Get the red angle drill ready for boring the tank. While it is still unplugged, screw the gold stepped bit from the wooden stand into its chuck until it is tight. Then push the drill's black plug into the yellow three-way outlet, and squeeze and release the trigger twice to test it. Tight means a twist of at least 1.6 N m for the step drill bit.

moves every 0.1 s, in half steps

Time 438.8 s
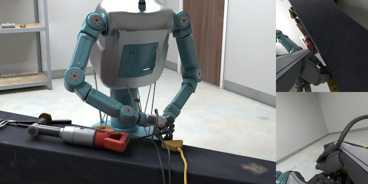C516 R536656676559546567578491438003t516536625i522550625m506557628e429603673 L533672670531530410594508534011t515472624i515435625m506455562e575620773

R499510501 L504500493
R499512501 L504502493
R499514501 L504502493
R499514501 L504502493
hold
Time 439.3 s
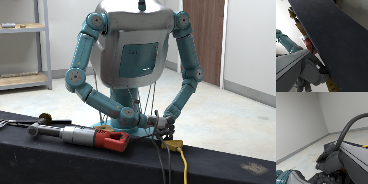C516 R536658676559545567578491438002t516536625i522550625m506557627e430604674 L534673669530530410594508534011t515472624i515435625m506455562e575620771

R497512500 L506502494
R497512500
hold
hold
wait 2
L500502500
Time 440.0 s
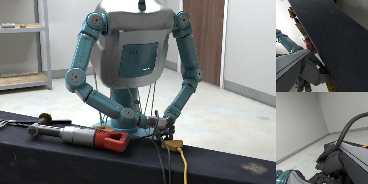C516 R536658676559545567578490438002t516536625i522550625m506557627e430604674 L534673669530530409594509534011t515471624i515435625m506455562e575620771

hold
hold
hold
L500500500
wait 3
Lt500490498i502511497
Lt500497499i500503499
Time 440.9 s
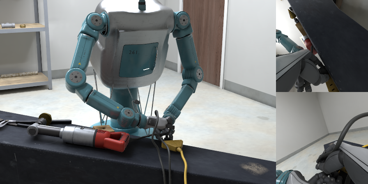C516 R536658676559545567578491438002t516536625i522550625m506557627e430604674 L533673670531530409594508534012t514472624i515435625m506455562e575620771

Lt500501500i500499500
Lt500501500i500499500
Lt500502500i500499500
Lt500502500i500498500
Lt500503500i500497500
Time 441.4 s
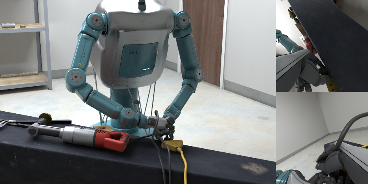C516 R536658676558545568578491438002t516536625i522550625m506557627e430604674 L533673669530530409594508534016t514475624i515432625m506455562e575620771

hold
Lm500501505
Li500499500m500502507
Lt501501500m500502507
Lm500500506
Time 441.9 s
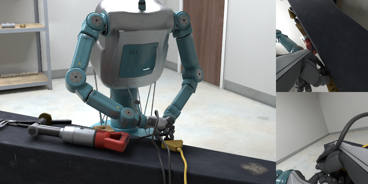C516 R536658676558545568578491439002t516536625i522550625m506557627e430604674 L533673669530530409594508534018t515477624i515429626m506458570e575620771

Lm500500502
L501500499m500500502
L501498499m500500502
L501498501
L499498504
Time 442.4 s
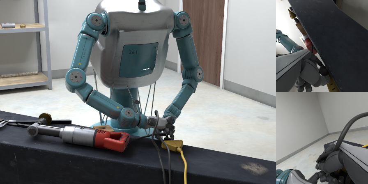C516 R536658676558545568578491439002t516536625i522550625m506557627e430604674 L534673669530530409594508534019t515477624i515429626m506457573e575620771

Lm500499501
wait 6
L500502500
hold
hold
hold
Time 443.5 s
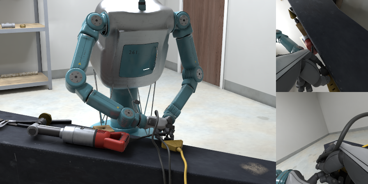C516 R536658676558545568578491439002t516536625i522550625m506557627e430604674 L533673670530530409594508534019t515477624i515429626m507457574e575620772

L497500497501492501500
L496500499501484504500
L493502498501480504500
L494502497503478503500
L494500497503478503500
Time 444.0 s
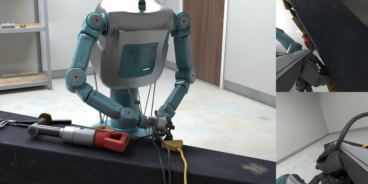C516 R536658676558545568578491439002t516536625i522550625m506557627e430604674 L533673670541532415588510546019t515477624i515429626m507457574e566622775

L496500499503480503500
L499502499501488501500
hold
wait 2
Lt500496500i500506500
hold
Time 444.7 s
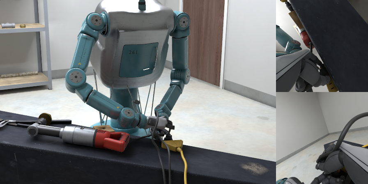C516 R536658676558545568578491439002t516536625i522550625m506557628e430604674 L532673670548533419583511554018t515476624i515430626m507457574e559623777

Lt500496500i500506500
L500500500t500496499i501506498
Lt502477493i504523491m500500498
Lt505458480i508540478m500500497
Lt508448468i511547466m500500497
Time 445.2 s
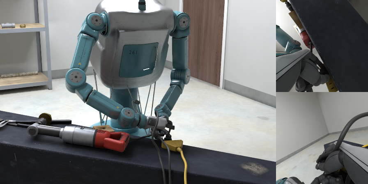C516 R536658676558545568578491439002t516536625i522550625m506557628e430604674 L533673669548533419583511554011t516473624i516437625m507456572e559623777

Lm500500497
Lt507449468i511548466m500500497
Li512550466m500500497
Lt507452470i512551465m500500497
hold
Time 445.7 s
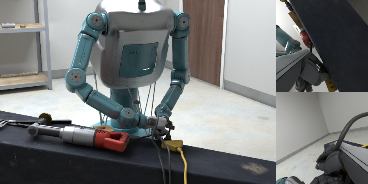C516 R536658676558545568578491439002t516536625i522550625m506557628e430604674 L533673670549533419583510554009t515469623i515435624m507456567e559623777

Lm500500497
hold
Lm500500497
hold
hold
R499506499500502503500 L496498499m500499499
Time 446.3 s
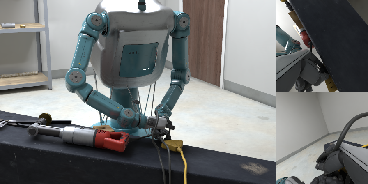C516 R536658676558545568578491438002t516536625i522550625m506557628e430604674 L533673670549533419583510554009t515469623i515435624m507456563e559623777

R499502499500504503500 L497496500500502500500
R499498499499506501500 L499496499500506500500
R500498500499508501500 L500496500499508499500
R503498503499510501500i496476487 L501496499499512499500
R501498504499512501500 L507498499499514499500
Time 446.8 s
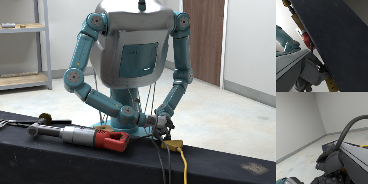C516 R537657676563547563574491433003t516536625i522550625m506557628e428604675 L533673670543533416587510548008t517467622i515432625m507455563e563622777

R503498506499512501500 L509498497499516499500t505455471i513554463
R503500506500512500500 L510500499499516496500
R503502506500512500500 L509500497500514497500t504457473i513556462
R503502506500512500500 L509500497499512499500
R501500504500508500500 L506500497499508499500t503459474i513557461
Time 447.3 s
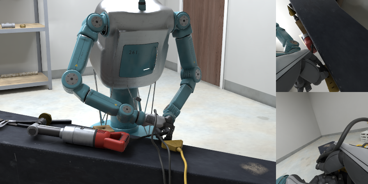C516 R537657676568547556567490426003t515536625i522550625m506557628e425607680 L534673669533532411592509538007t518465622i514430625m507455563e573620774

R501500504500506500500 L506500497499506499500
R501500504
hold
hold
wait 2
R501500504501496499500 Lt503460476
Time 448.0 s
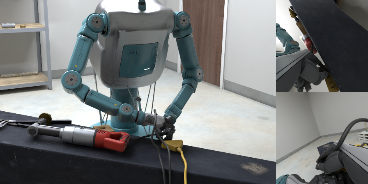C516 R537657676570547554565490425003t515536625i522550625m506557628e425608681 L535673669531531410593509535007t518464622i514430625m507455563e575620772

R501500504503494497500 Lt502461476i513557462
R500500506503492494500
R500500506504492493500 L501498499t502461477i513556463
R500500506504490493500
R501500507504490493500
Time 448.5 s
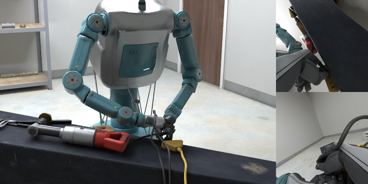C516 R537657676568542559569488429003t515536625i522550625m506557628e426608681 L535673670531531410593509535007t517465622i514430624m507455563e575620773

R503500506503492494500 L503496497
R503500506503494494500
hold
R500500506 Lt502460476i512557462
hold
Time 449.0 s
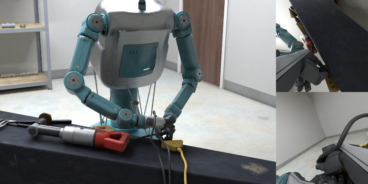C516 R537657677568540562571486431003t515536625i522550625m506557628e427609681 L535673670531531410593509535007t517465622i515430625m507455563e575620773

hold
Lt502459475i512557460
hold
hold
R501500504 L503498494500502497500
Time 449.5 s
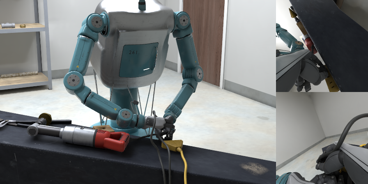C516 R537657677568540562571486431003t515536625i522550625m506557628e427609681 L535673670531531410593509535007t516465622i515430624m507455563e575620773

R503500503501496501500 L503498494502504493500
R504500501503494500500 L504498493502506490500
R504500501503494500500 L507498493500506489500
R503500500503494500500 L507496493500508489500
R503500500 L507496493502508490500
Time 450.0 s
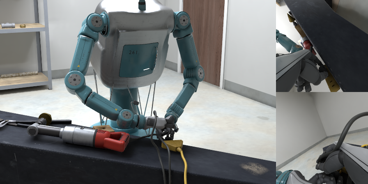C516 R537657676566539564573487433003t515536625i522550625m506557628e429608679 L536673669528530409596500529007t516464622i515430624m507455563e577619773

R503500503500496500500 L504498493502506490500
R503500503500496500500 L504498493
L501496496500502497500
Lt502460476i512558460
L501498496
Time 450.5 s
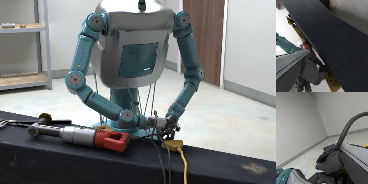C516 R538657675565539565574486434003t515536625i522550625m506557628e430608679 L536673669526530408596497527007t516464622i515430624m507455563e578619773

hold
hold
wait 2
R501502504 L503498494
R503502503 L504498493
R503502500 L504498493
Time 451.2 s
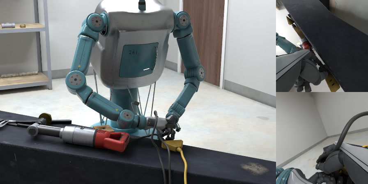C516 R538657675565539565574486434003t516536625i522550625m506558628e430608679 L536673669526530408596497527007t516464622i515430624m507455563e578619772

R503500500 L504498493
R503500500 L504496493
L503496492
R501502501
R501502501 L502498493
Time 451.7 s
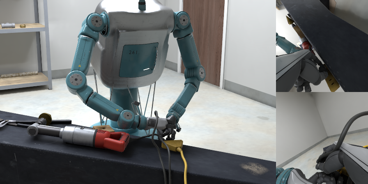C516 R538657674565539565574486434003t516536625i522550625m506558628e431608678 L537673668526530408596497527007t516464622i515430624m507455563e578619772

R503502500
L503498492
R501502501
R500502500
R501500499 L502496493
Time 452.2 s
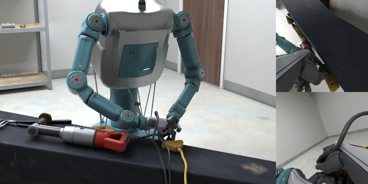C516 R538657674565539565574486434003t516536625i522550625m506558628e431608678 L537673667526530408596497527007t516464622i515430624m507455563e578619771

L503498492
R503502500 L503498492t502461477
L503498494
hold
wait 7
L500498497499498499500
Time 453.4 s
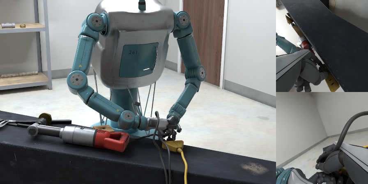C516 R539657673565539565574486434003t516537625i522550625m506558628e432608678 L537673667526530408596497527007t516464622i515430624m507455563e579619770

R499500504 L501496499499496499500
L501496499500496500500
R501502504
L503500497501498499500
R501502501
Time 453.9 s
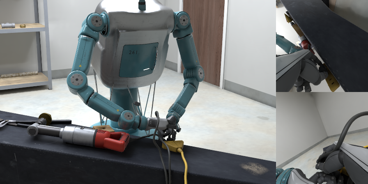C516 R539657674565539565574486434003t516537625i522550625m506558628e432608678 L538673667529530409596497529007t516464622i515430624m507455563e576619772

hold
R501500499 L501498496t501461477i512558459
hold
hold
hold
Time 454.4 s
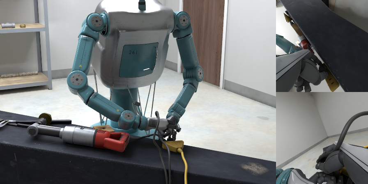C516 R539657673565539565574486434003t516537625i522550625m506558628e432608678 L538673666529530409595496529007t515464622i515430624m507455563e576620772

R501502501
L500500497
R500502500 L501500496
R500502500
hold
R501500501 L500498497
L500496497
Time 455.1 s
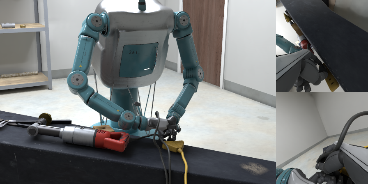C516 R539657673565539565574486434003t516537625i522550625m506558629e432608678 L538673666529530409595496530007t515464622i515430624m507455563e576620771

R503500500
L500498497
R500502500
L500500497
R500502500
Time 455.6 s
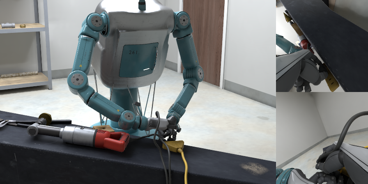C516 R539657673565539565574486434003t516537625i522550625m506558628e432607677 L538673666529530409595497530007t515464622i515430624m507455563e576620771

R500504500 L501500496
hold
R501502501
R501500501
R500498500 L501496499
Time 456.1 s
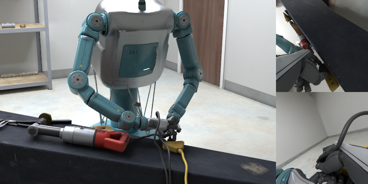C516 R539657672565539565574486434003t516537625i522550625m506558629e433608677 L538673665529530409595497530007t515464622i515430624m507455563e576619771

R500498500
L500498497
R500502500 L500500497
R501504499 L501500496
hold
R501502501
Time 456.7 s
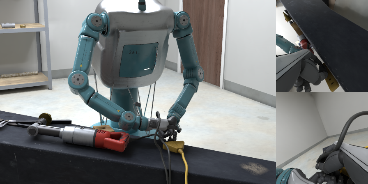C516 R540657672565539565574486434003t516537625i522550625m506558629e433607677 L538673665529530409595497530007t515464622i515430624m507455563e576619770

hold
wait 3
L500500500
R500502503
Lt501461478
R500504503 L500502500
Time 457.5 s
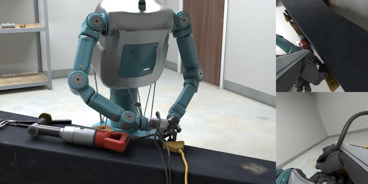C516 R540657672565539565574486434003t516537625i522550625m506558629e433607677 L538673665529530409595497530007t515465622i515430624m507455563e576619770

hold
R499504501
hold
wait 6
R500502500
L500500497
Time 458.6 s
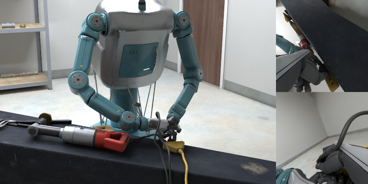C516 R539657672565539565574486434003t516537625i522550625m506558629e433608677 L538673665529530409595497530007t515465622i515430624m507455563e576619770

R501502499 L501500496
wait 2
R500502500 L501500499
hold
R501502499 L501500496
hold
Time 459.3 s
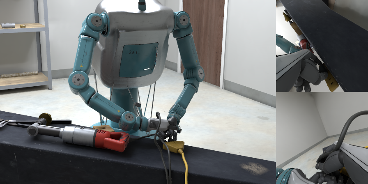C516 R540657672565539565574486434003t516537625i522550625m506558629e433608677 L538673664529530409595497530007t514465622i515430624m507455563e576619769

R500502497
L500498497
L501500496
R500502500
hold
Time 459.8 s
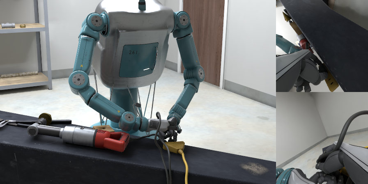C516 R540657671565539565574486434003t516537625i522551625m506558629e434607677 L539673664529530409595497530007t514465622i515430624m507455563e577619769

hold
hold
Lt504460477
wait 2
Rt504536482i497479489m499482490
Rt501519491i498493495m498492493
Rt499499498i499509499m498503496
R500502500t499491500i500514500m497507497
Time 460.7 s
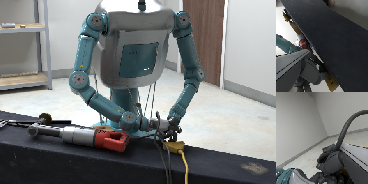C516 R540657671565539566574486435006t515538623i521556624m505562626e434608677 L539673664529530409595496530007t514465622i515430624m507455563e577619769

Rt501488501i500514501m499506498
R500502497t500489501i500511501
Rt500493500i500503500m499501499
Ri500499500
Rt500502500i500499500
